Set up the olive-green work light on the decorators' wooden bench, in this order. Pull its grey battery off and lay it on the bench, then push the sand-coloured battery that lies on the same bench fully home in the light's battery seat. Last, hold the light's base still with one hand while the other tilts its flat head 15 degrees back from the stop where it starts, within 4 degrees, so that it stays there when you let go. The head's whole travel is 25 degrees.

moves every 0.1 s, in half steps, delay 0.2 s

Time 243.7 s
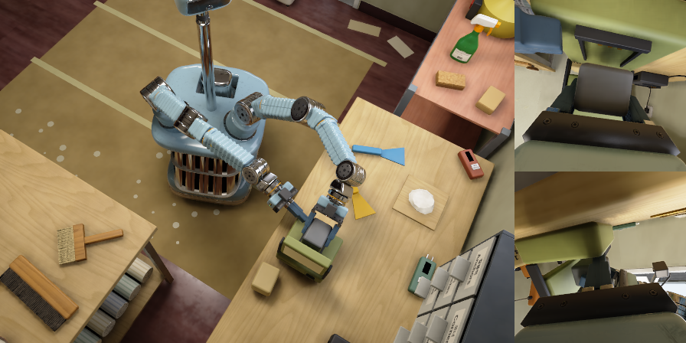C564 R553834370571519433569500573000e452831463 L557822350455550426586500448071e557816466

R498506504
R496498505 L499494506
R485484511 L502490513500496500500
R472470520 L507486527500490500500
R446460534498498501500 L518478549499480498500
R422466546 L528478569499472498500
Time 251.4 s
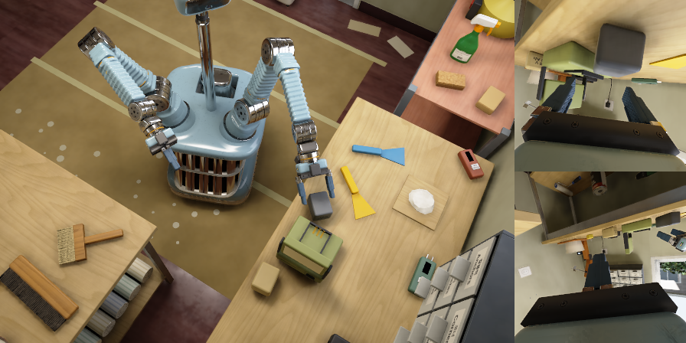C564 R446822410553531421583500556000e368798521 L564828385523548415597499525087e529790511

Le524508505
Le524508505
Le525508507
Le525508504
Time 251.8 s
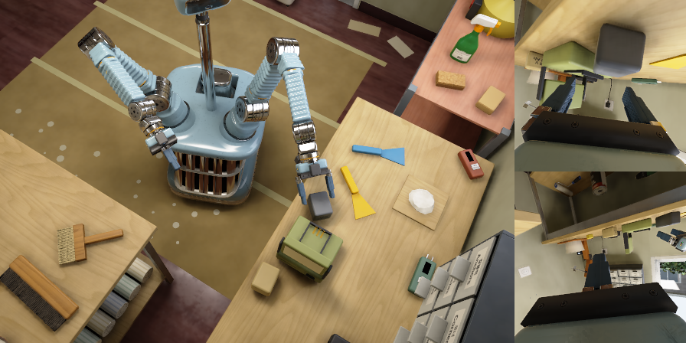C564 R446822410553530421583500556000e368798521 L564828385523548415597499525087e534791513

Le526510506
Le526510506
L492494496497498500508e522508499
L466482477496490498500e499498478
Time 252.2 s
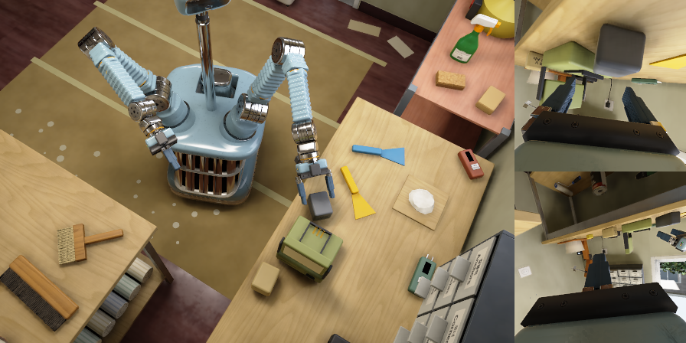C564 R446822410553530421583500556000e368798521 L564828385523548415597499525087e539793514

L440474457494480495500e482492454
R498498501 L421476441490474493500
L413488434487470492500
L412498433487470492500
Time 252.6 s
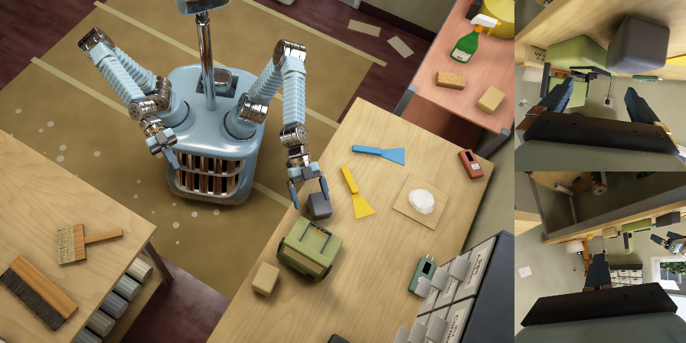C564 R446822410553531421583500556000e368798521 L556825379531545416594498534094e540793510

L409504432487470492500
L411512431487472492500
L414518432487472492500
L417524429487470492500
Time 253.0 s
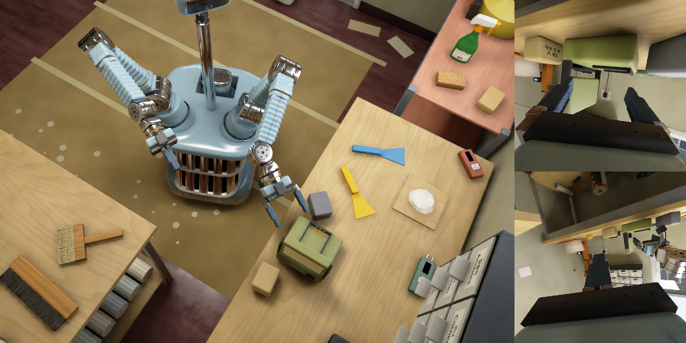C564 R446822409553530421583500556000e368798521 L537826364551536422584496554094e533794485

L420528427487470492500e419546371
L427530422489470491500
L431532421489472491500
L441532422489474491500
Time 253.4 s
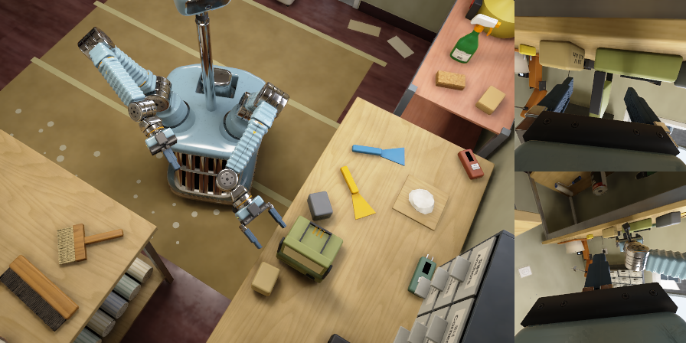C564 R446822409553531421583500556000e368798521 L523831352566528430573497568094e523800466

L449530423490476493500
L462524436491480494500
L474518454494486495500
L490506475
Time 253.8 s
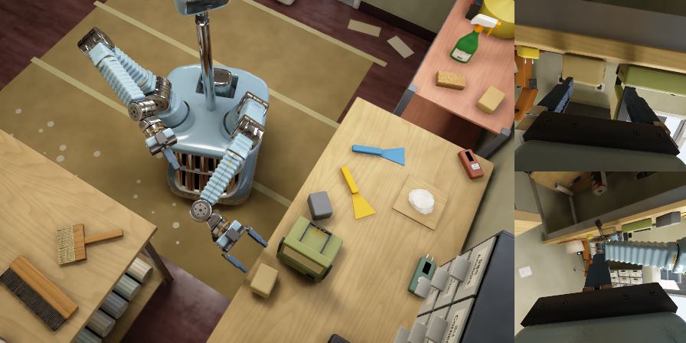C564 R446822409553531421583500556000e368798521 L511838335580520443559499581094e500821440

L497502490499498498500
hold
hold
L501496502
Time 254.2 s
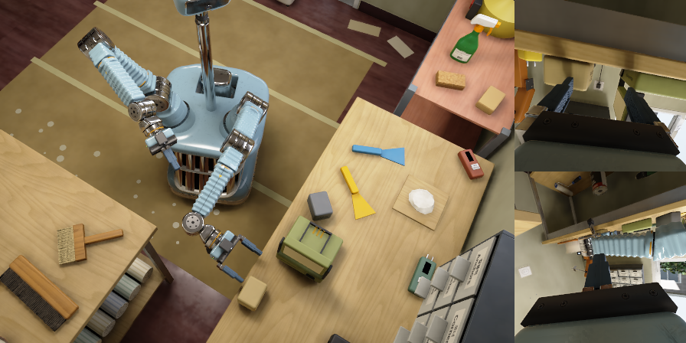C564 R446822409553530421583500556000e368798521 L509839332582518445556500583094e495827437

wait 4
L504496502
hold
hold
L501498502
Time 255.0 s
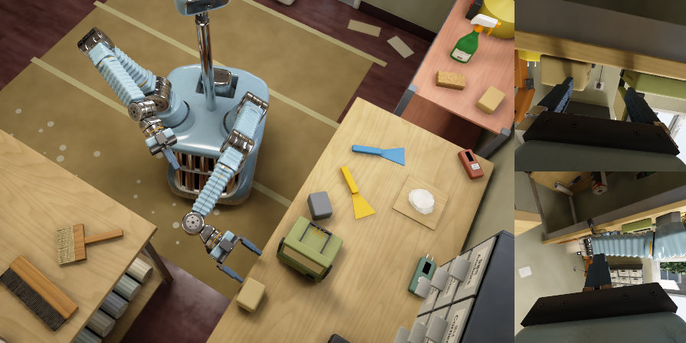C564 R446822409553530421583500556000e368798521 L509839331582518445556500583094e495827437

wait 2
L500496500500502500500
L500492497501506502500
L500488493504516502500
L501484487508524504500
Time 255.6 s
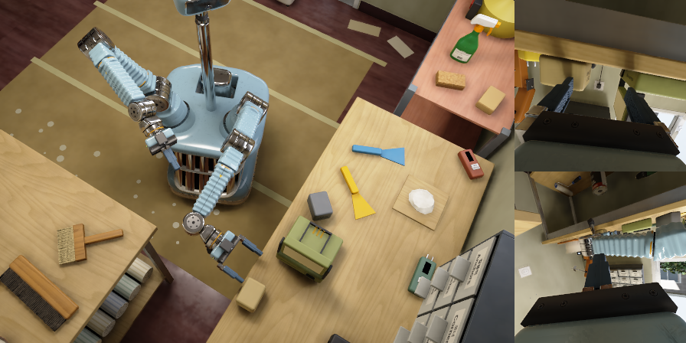C564 R446822409553530421583500556000e368798521 L509839331581518444557499582094e495827437

L501478484511532505500
L499476481511536505500
L499474481512540506500
L498476480512540506500
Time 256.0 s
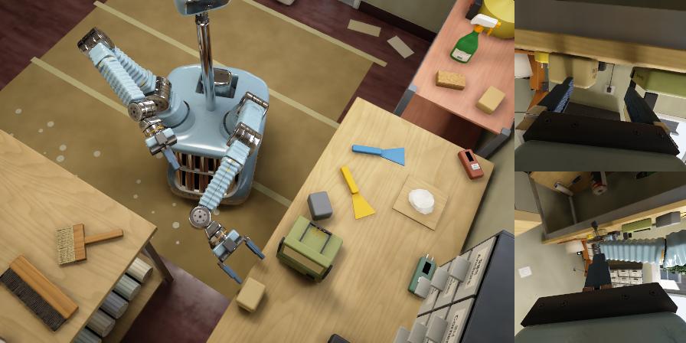C564 R446822409553530421583500556000e368798521 L509836328570523433570497572094e501822440

L499476481512540506500
L496478481512540506500
L499478481513542508500
L497480482512542506500
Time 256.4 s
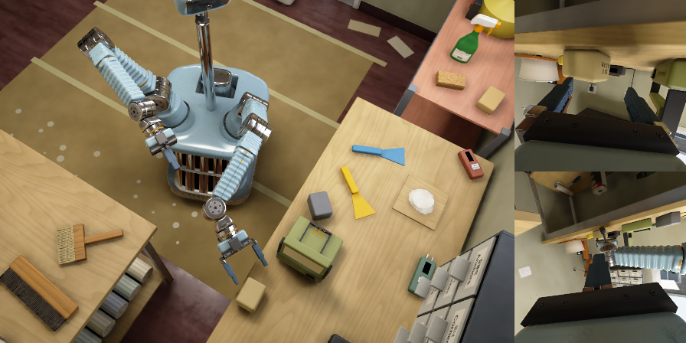C564 R446822409553530421583500556000e368798521 L509833324550531419586495551094e510815445

L497482482512540506500
L497486482514540505500
L498488484514540505500
L498490484512540506500
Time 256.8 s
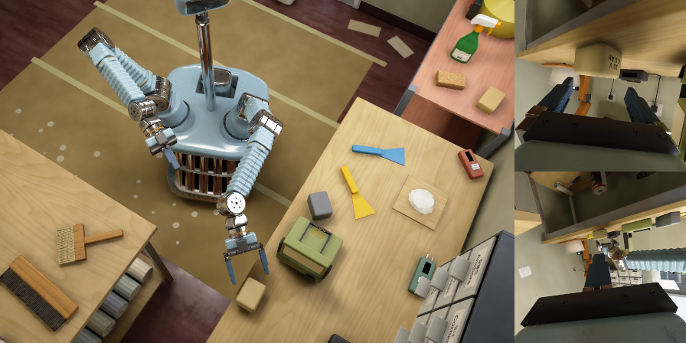C564 R446822409553530421583500556000e368798521 L508830320525540412597495525094e519813448

L499494481512538506500
L504500478511536505500
L506504478508530504500
L507504483504522502500
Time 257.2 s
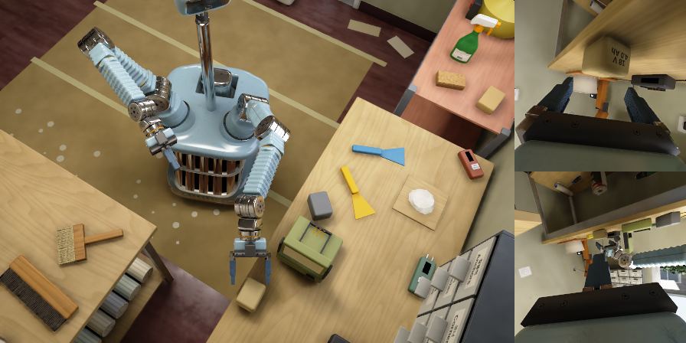C564 R446822409553530421583500556000e368798521 L507828316500548412600498499094e525818445

L505504489503512500500
hold
L498498501500502500500
hold
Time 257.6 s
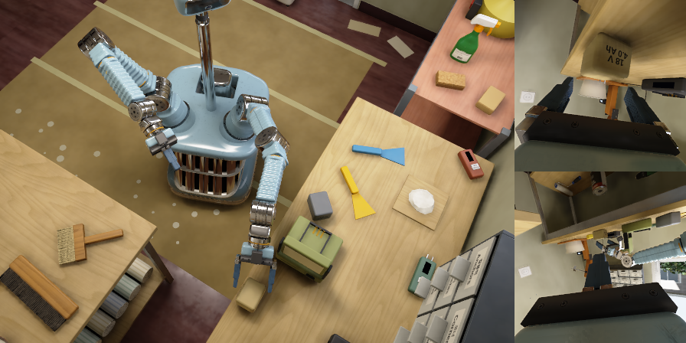C564 R446822409553531421583500556000e368798521 L509830313488551415599500486094e526826438

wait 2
L501496502
L500496503
L497496502
hold
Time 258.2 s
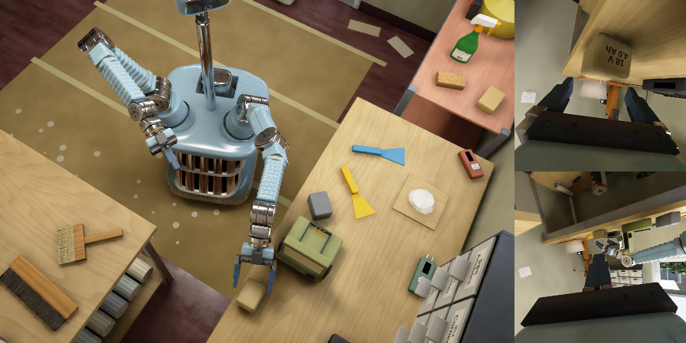C564 R446822409553530421583500556000e368798521 L509830313487551415599500485094e526826438

hold
hold
L498498501
L500500500
L499506496
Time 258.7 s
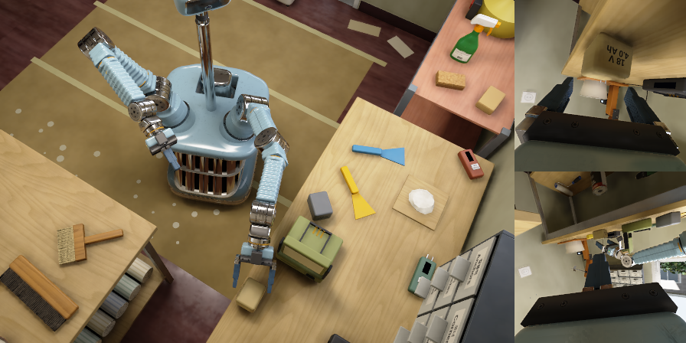C564 R446822409553530421583500556000e368798521 L508830313487551415599500485094e525827438

L498512494
L497522490
L499526488
L497532485
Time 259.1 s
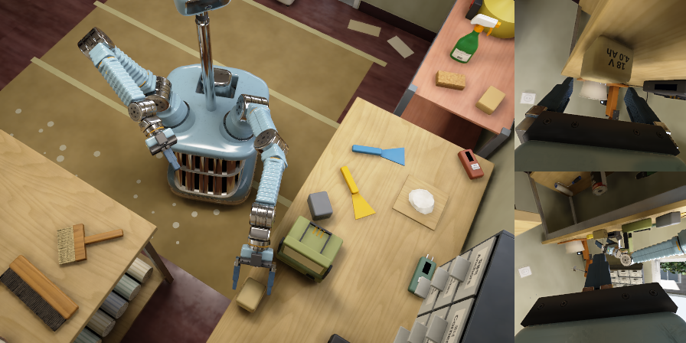C564 R446822409553530421583500556000e368798521 L508832312487551415599500485094e525828437

L497530485
L496526488
L496524491501500502500
L496516495
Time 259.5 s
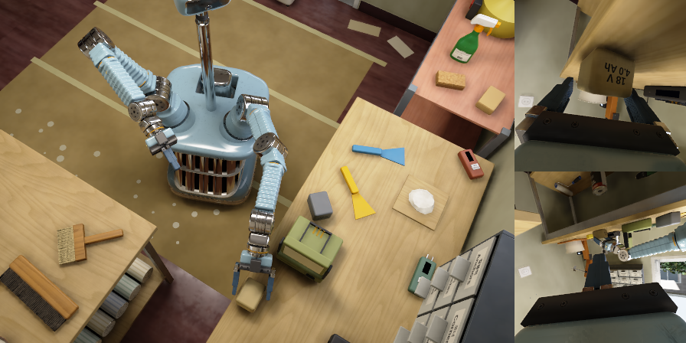C564 R446822409553530421583500556000e368798521 L508838309488551415599499485094e524830435

L499506498
hold
hold
hold
